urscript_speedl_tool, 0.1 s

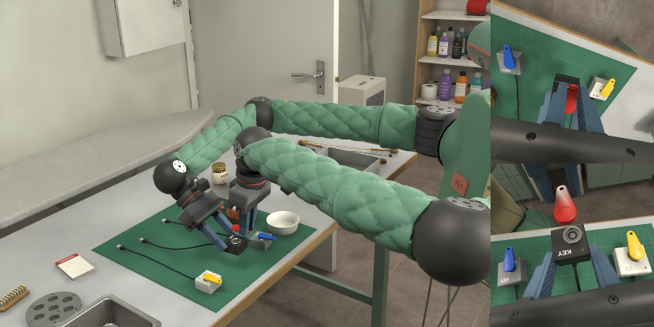R -82 669 1082, 63 67 -39, -53 0 -85, 44. L -34 615 1044, -14 99 9, -53 0 -85, 15. Camera 750, -2 40 92, 100 6 0

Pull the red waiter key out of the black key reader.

speedl(in_tool([-0.052, 0.006, 0.047, 0.00, 0.00, 0.00]), a=5) # right
rq_move(184) # right
speedl(in_tool([0.000, 0.000, 0.000, 0.00, 0.00, 0.00]), a=5) # left
rq_move(255) # left
